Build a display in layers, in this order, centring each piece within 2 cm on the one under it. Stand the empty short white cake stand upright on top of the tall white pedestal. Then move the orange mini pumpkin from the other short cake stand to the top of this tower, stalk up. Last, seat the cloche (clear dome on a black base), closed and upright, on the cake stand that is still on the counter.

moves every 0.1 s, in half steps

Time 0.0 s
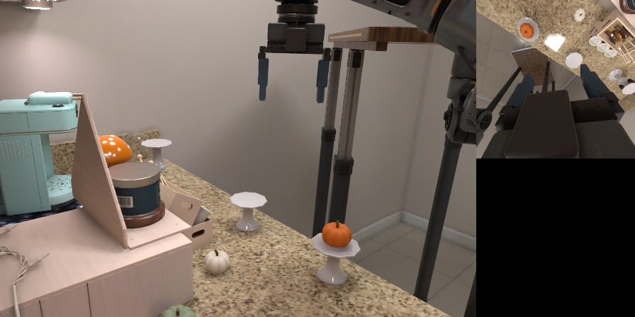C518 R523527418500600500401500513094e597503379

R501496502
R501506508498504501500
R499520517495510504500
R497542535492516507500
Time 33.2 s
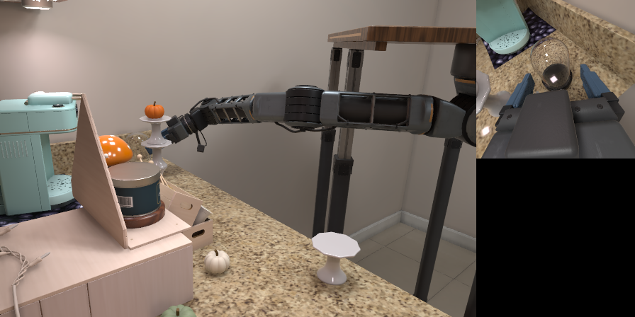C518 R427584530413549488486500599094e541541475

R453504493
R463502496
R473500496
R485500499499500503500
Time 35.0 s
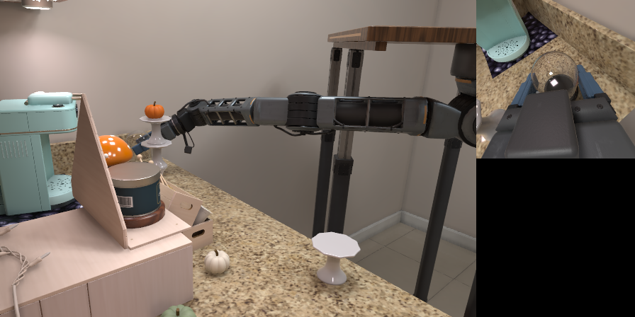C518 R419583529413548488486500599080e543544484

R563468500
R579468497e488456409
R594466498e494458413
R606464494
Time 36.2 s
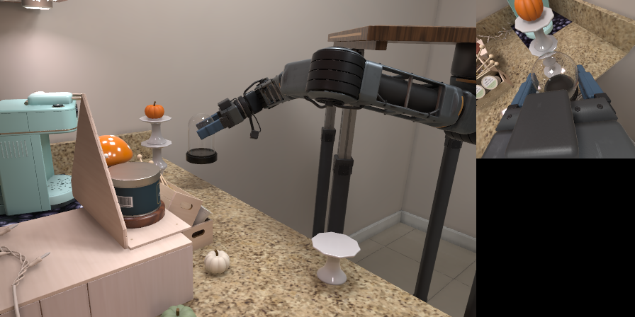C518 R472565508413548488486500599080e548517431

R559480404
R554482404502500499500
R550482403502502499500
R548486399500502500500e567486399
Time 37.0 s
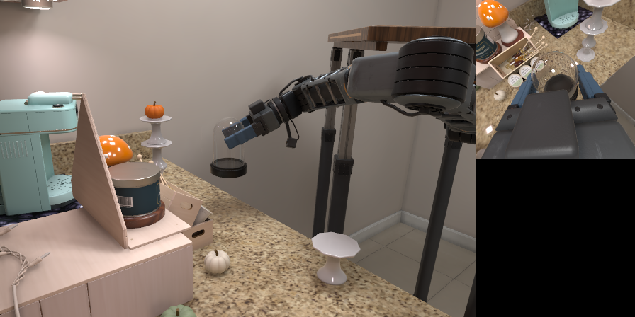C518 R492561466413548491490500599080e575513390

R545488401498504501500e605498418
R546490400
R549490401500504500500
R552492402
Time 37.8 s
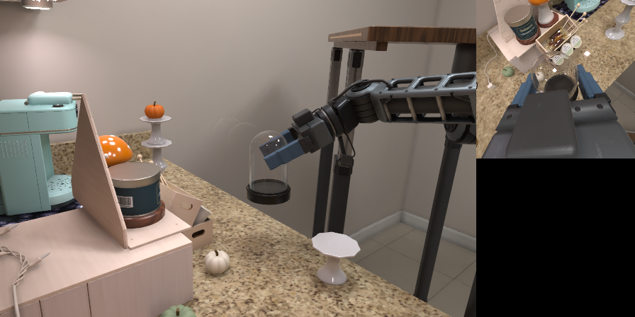C518 R512559428414551494495503600080e626515364

R576506419490506489500e634496491
R576510426490506491500e628504497
R570514432492504490500e613492508
R558516447493504492500
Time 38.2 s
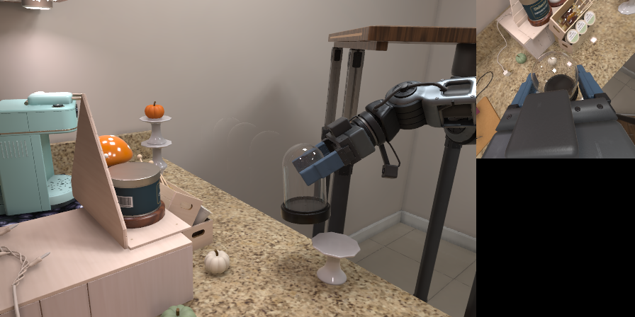C518 R530561409418557494499510599080e652513364

R538516464496504493500
R521512480497502497500
R510508492
R506502498
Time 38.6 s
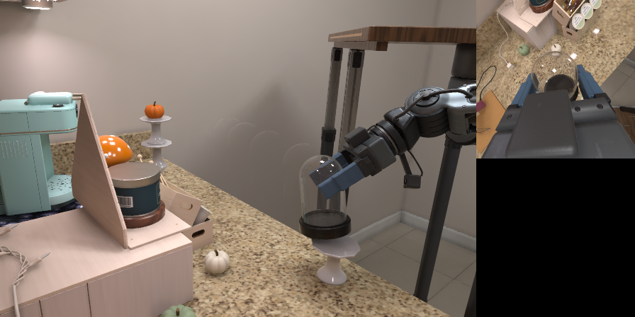C518 R535565404420559494502512599080e661513366

hold
R500498500
hold
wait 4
R499498503
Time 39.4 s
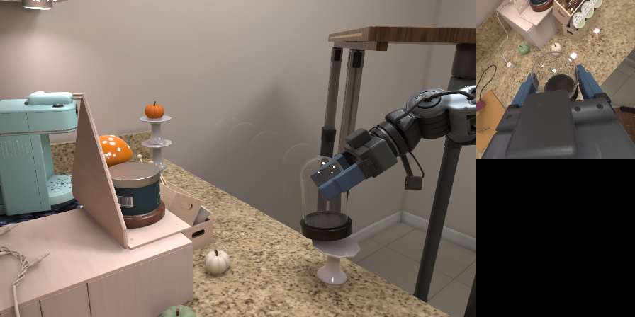C518 R536565403420559494502512599080e661513366

R497498503
hold
hold
hold
Re501508497
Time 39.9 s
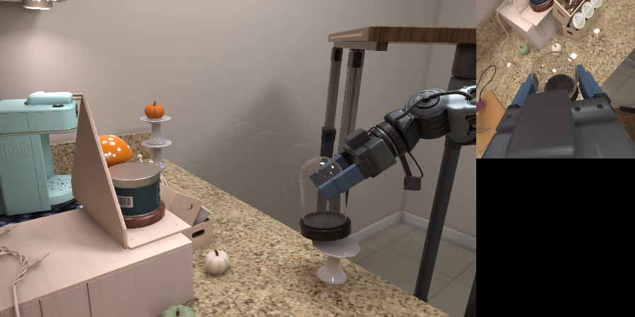C518 R535565403420559494501512599080e660513365

Re500526494
Re500550487
Re499564485
Re499568485
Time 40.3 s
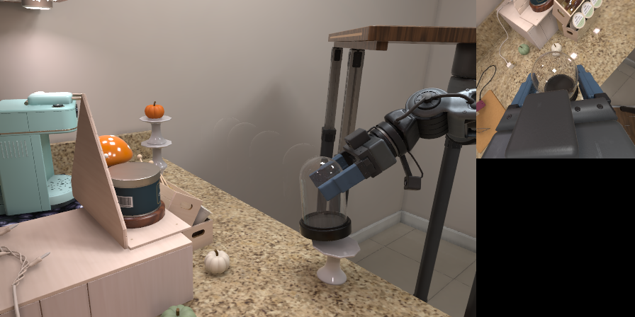C518 R535565403420559494502512599080e661521363

R499496503e496564489
R501498502e496554493
R504500499e503536497
R505504496
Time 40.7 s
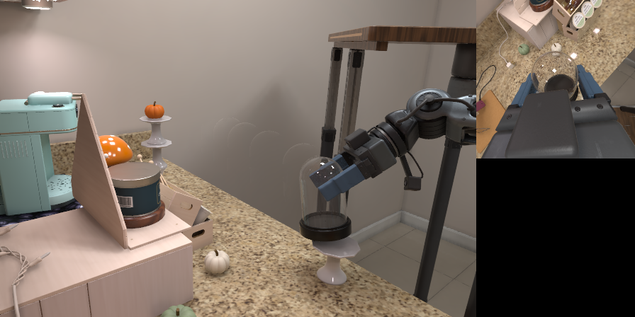C518 R535565403420559494502512599080e660532361

R507504496
R507506496
R507504496
R505504496
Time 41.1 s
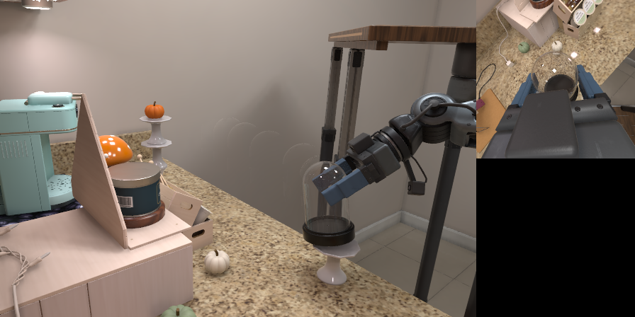C518 R537567402420559494502512599080e663534362

R507504496
R507502496
R507500496
R507500496501500502500
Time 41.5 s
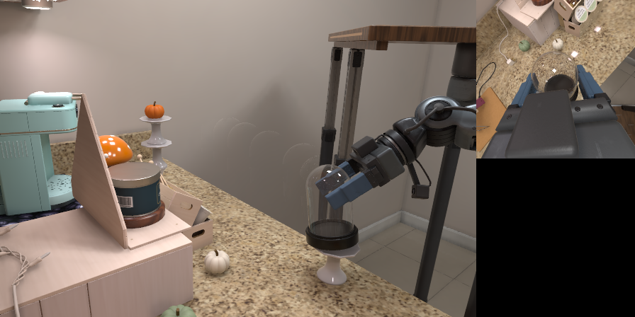C518 R538568400420559494502512599080e665535362

R509498495
R509498495503500501500
R509498495503500503500
R506500494504500505500
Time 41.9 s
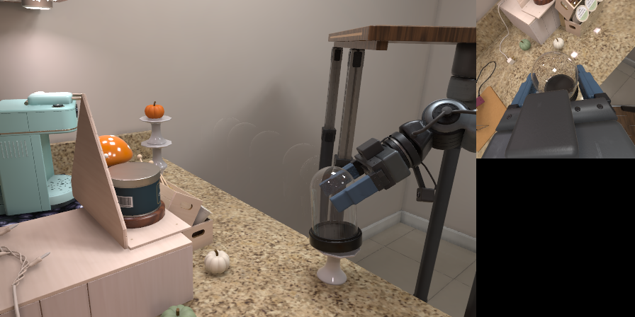C518 R540568399419558495502511599080e669537363

R509500495504500505500
R507498496506500504500
R508498497506500506500
R507498496507500508500
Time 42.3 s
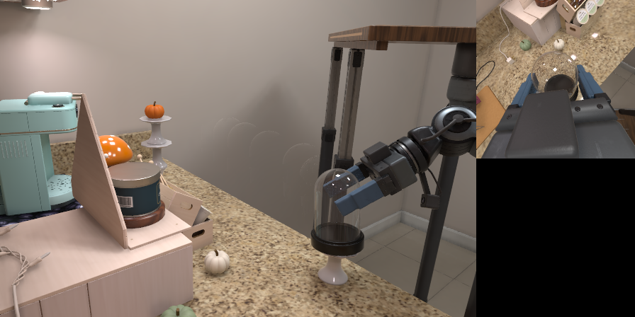C518 R541569397416555497501507600080e674541364

R507500496507500508500
R505500496507500508500
R506502498507500508500
R504504499506500506500
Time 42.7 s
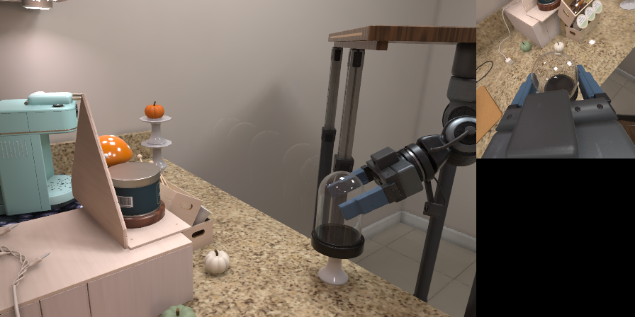C518 R543570396413549500501502600080e678547366

R502506499
R501508502
R501508502
R499508504
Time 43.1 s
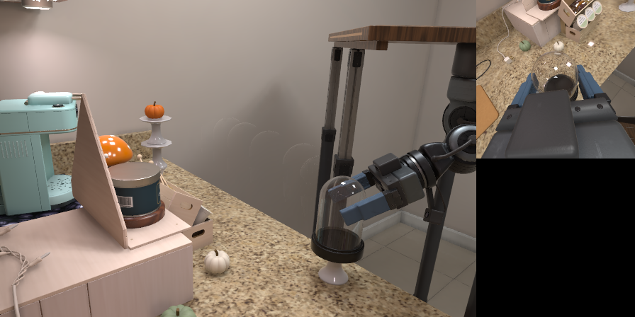C518 R543572396412548501501500600080e680550367

R499510503
R499510503
hold
R499498503
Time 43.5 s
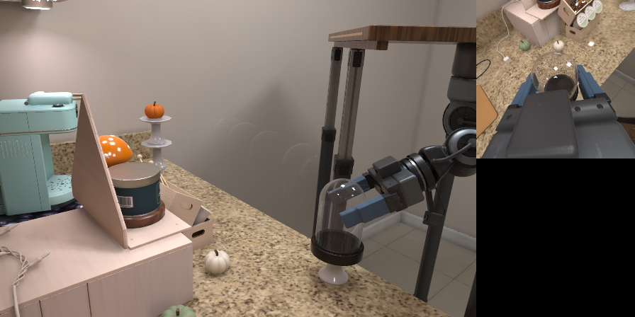C518 R543573396412548500501501600080e680552367

hold
hold
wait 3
R499498503500500500514
hold
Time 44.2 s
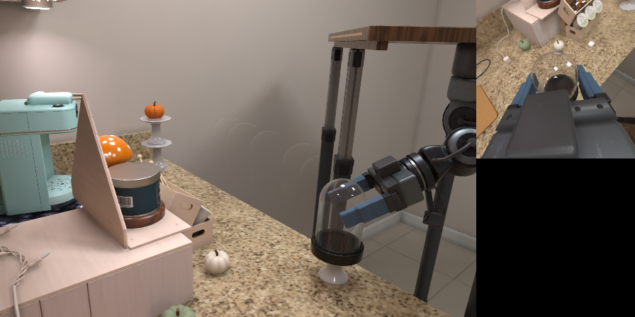C518 R543573396412548500501501600080e680551367

hold
hold
R501496502
hold
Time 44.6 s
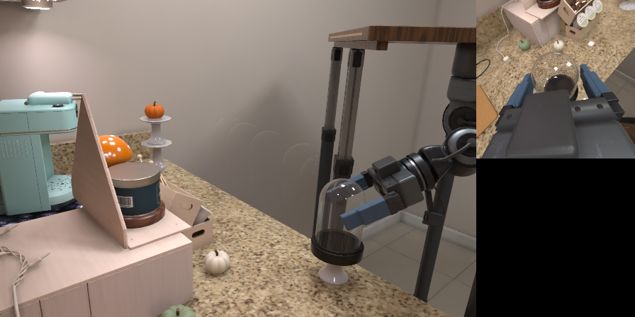C518 R543573396412548500501500600094e679551367

R503488503
R505476503
R509454501e507476502
R513430500e511482502
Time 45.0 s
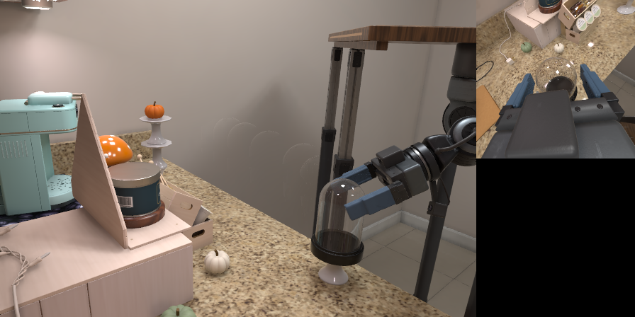C518 R544566396412548500501500600094e680548367

R516422486501496496500e507486502
R517428463502490489500e497486499
R518442439502486482500e491486497
R517454425503482478500e481486494
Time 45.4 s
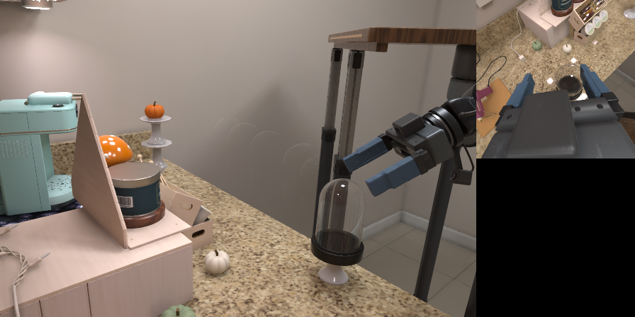C518 R548552387417556495493499600094e681545367

R516466421502480474500e480480490
R514474423502482474500
R512476437501484478500e480474492
R509482457501488485500e480494492
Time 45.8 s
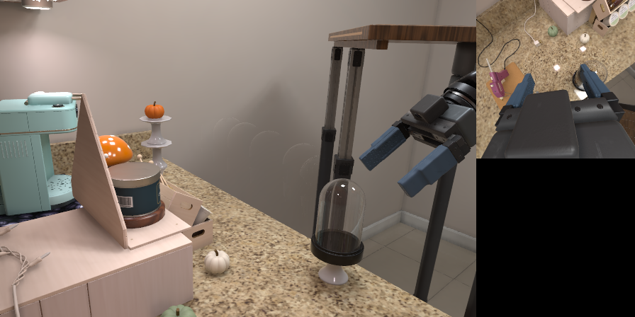C518 R551547372429569487481499598094e677539366

R505492477e482506496
R501494491499496496500e495500497
hold
hold
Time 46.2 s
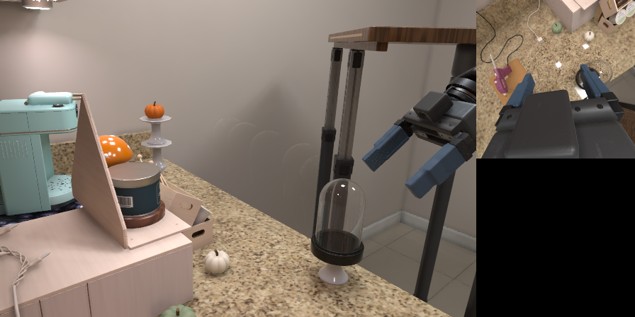C518 R552547370431571485479500598094e675539365

hold
hold
hold
hold
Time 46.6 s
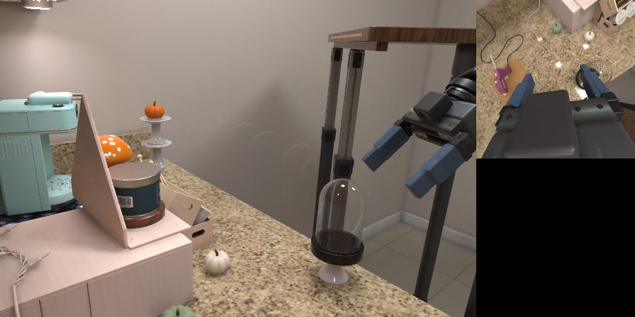C518 R552547370431571485479500598094e675539365

hold
hold
hold
hold
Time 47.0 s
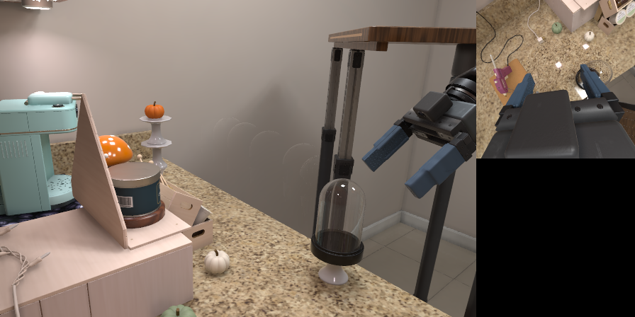C518 R552547370431571485479500598094e675539365

done
